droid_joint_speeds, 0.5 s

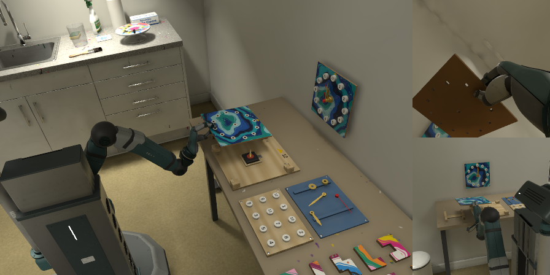R joints 91 27 114 -102 2, 68 -616 109, 0 -97 23, -2 23 97, 0, tips 16 39 122, 21 53 125, 5 53 125. Torso joints 243. Base. Camera -957 -346 872, 77 -18 -61, -29 -95 -9

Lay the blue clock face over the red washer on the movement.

[-0.03, 0.02, 0.00, -0.02, -0.04, 1.00, -0.001, -0.003, 0.001, 0.000, -0.002, -0.001, 0.001, -0.002, -0.002, 0.000, -0.193, 0.000, 0.002]
